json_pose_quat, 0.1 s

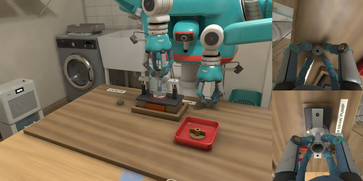R 457 14 154, 0 -1 -100, -69 72 -1, 25, tips 0 -18 123, 19 0 123, 0 20 123, -19 0 122. L 373 162 46, -1 0 -100, 46 89 0, 36, tips 0 24 123, 24 0 123, 0 -25 123, -25 0 123. Base. Camera 1098 285 383, -80 -45 -38, -47 88 -7
{"right": {"position": [0.457, 0.014, 0.154], "rotation": [0.000, 0.372, -0.928, 0.005], "gripper": 0.025, "thumb": [0.000, -0.018, 0.123], "index": [0.019, 0.000, 0.123], "middle": [0.000, 0.020, 0.123], "ring": [-0.019, 0.000, 0.122]}, "left": {"position": [0.373, 0.162, 0.046], "rotation": [0.005, -0.238, -0.971, 0.001], "gripper": 0.036, "thumb": [0.000, 0.024, 0.123], "index": [0.024, 0.000, 0.123], "middle": [0.000, -0.025, 0.123], "ring": [-0.025, 0.000, 0.123]}, "base": [0.000, 0.000, 0.000]}

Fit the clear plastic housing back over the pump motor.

{"right": {"position": [0.457, 0.014, 0.145], "rotation": [0.000, 0.373, -0.928, 0.005], "gripper": 0.009, "thumb": [0.000, -0.006, 0.118], "index": [0.002, 0.000, 0.115], "middle": [0.001, 0.003, 0.116], "ring": [-0.005, 0.000, 0.115]}, "left": {"position": [0.373, 0.162, 0.034], "rotation": [0.004, -0.235, -0.972, 0.001], "thumb": [0.000, 0.025, 0.123], "index": [0.025, 0.000, 0.123], "middle": [0.000, -0.024, 0.123]}}
